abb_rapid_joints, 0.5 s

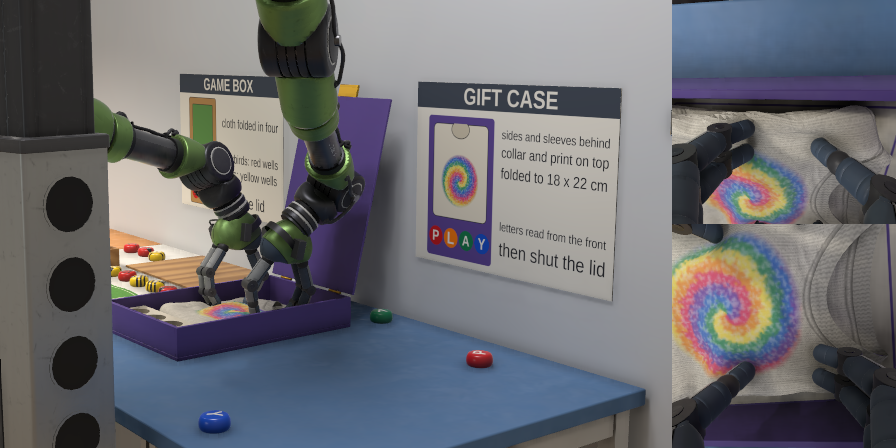R joints -29 31 24 36 -90 30, 408 69 36, -11 17 -98, 96 -25 -15, 50, tips 0 -34 146, 12 33 146, -12 32 146. L joints 1 -5 78 19 -46 154, 430 192 34, -18 -5 -98, 94 -30 -16, 48, tips 0 32 145, 12 -33 147, -12 -33 146. Torso joints 835. Base. Camera -824 -1128 454, 75 64 -16, 65 -76 0
T_ROB_R: MoveAbsJ [-29.2,30.6,24.0,36.5,-90.2,29.8], vmax, fine, tool0;
T_ROB_R: g_MoveTo 49.6;
T_ROB_R: Set_thumb [0.0,-34.1,145.9];
T_ROB_R: Set_index [11.5,33.3,145.7];
T_ROB_R: Set_middle [-11.5,31.9,146.5];
T_ROB_L: MoveAbsJ [0.5,-4.9,78.1,19.1,-46.4,154.2], vmax, fine, tool0;
T_ROB_L: g_MoveTo 48.4;
T_ROB_L: Set_thumb [0.0,32.1,145.2];
T_ROB_L: Set_index [11.5,-33.4,146.7];
T_ROB_L: Set_middle [-11.5,-33.3,146.5];
Set_torso [834.7];
Set_base [0.0,0.0,0.0];

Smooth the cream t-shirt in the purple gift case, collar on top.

T_ROB_R: MoveAbsJ [-29.1,32.4,20.5,36.4,-88.9,28.7], vmax, fine, tool0;
T_ROB_R: g_MoveTo 54.0;
T_ROB_R: Set_thumb [0.0,-34.4,145.9];
T_ROB_R: Set_index [11.5,34.4,146.7];
T_ROB_R: Set_middle [-11.5,39.5,147.6];
T_ROB_L: MoveAbsJ [0.4,-4.3,77.3,18.9,-46.2,154.4], vmax, fine, tool0;
T_ROB_L: g_MoveTo 57.9;
T_ROB_L: Set_thumb [0.0,40.8,146.6];
T_ROB_L: Set_index [11.5,-33.0,146.0];
T_ROB_L: Set_middle [-11.5,-33.2,146.9];
